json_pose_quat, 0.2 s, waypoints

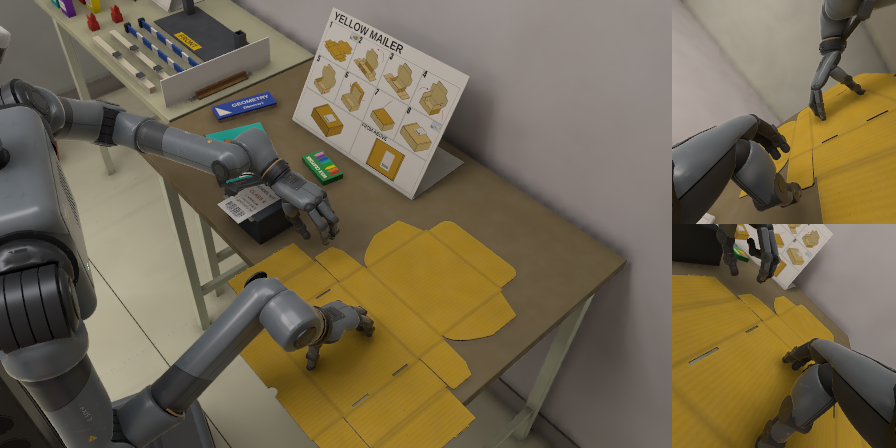R 490 -221 836, 3 0 -100, 91 41 3, 96, tips 17 -13 122, 29 106 123, 6 107 124, -18 107 121. L 549 7 879, 21 -39 -90, -47 77 -44, 45, tips 17 -16 123, 26 -77 125, 6 -77 125, -13 -40 67. Base. Camera 231 -826 1833, 28 64 -72, 92 -40 0
{"right": {"position": [0.490, -0.221, 0.836], "rotation": [0.015, 0.544, 0.839, 0.007], "gripper": 0.096, "thumb": [0.017, -0.013, 0.122], "index": [0.029, 0.106, 0.123], "middle": [0.006, 0.107, 0.124], "ring": [-0.018, 0.107, 0.121]}, "left": {"position": [0.549, 0.007, 0.879], "rotation": [0.048, -0.260, 0.939, -0.221], "gripper": 0.045, "thumb": [0.017, -0.016, 0.123], "index": [0.026, -0.077, 0.125], "middle": [0.006, -0.077, 0.125], "ring": [-0.013, -0.040, 0.067]}, "base": [0.000, 0.000, 0.000]}

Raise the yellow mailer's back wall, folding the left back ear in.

{"right": {"position": [0.489, -0.222, 0.829], "rotation": [0.010, 0.544, 0.839, 0.003], "index": [0.029, 0.105, 0.124], "middle": [0.006, 0.107, 0.125]}, "left": {"position": [0.560, 0.003, 0.878], "rotation": [0.052, -0.209, 0.943, -0.252], "thumb": [0.017, -0.015, 0.123]}}
